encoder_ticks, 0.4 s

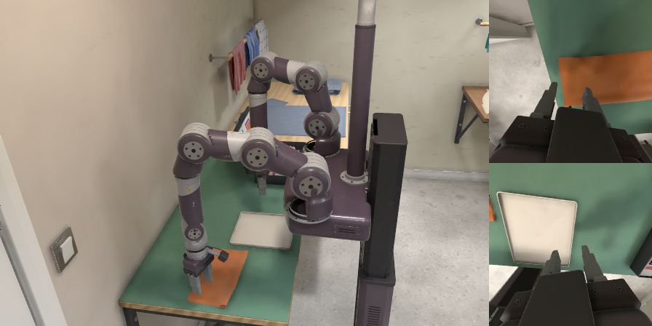R joints 11 15 55 110 4 1 -34, 295 -235 138, 0 0 -100, 32 -95 0, 43. L joints 10 58 12 109 16 2 -43, 388 246 67, -2 -1 -100, -29 -96 2, 51. Torso joints 882. Base. Camera -45 1204 1040, 24 -85 -47, -97 -24 -6
2175,2214,2670,3301,2090,2057,1666,43,2165,2704,2190,3286,2234,2072,1554,51,882,0,0,2048

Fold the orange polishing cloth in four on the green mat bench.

2323,2185,2694,3336,2043,2026,1731,43,2169,2607,2441,3126,2419,2077,1525,54,882,0,0,2048
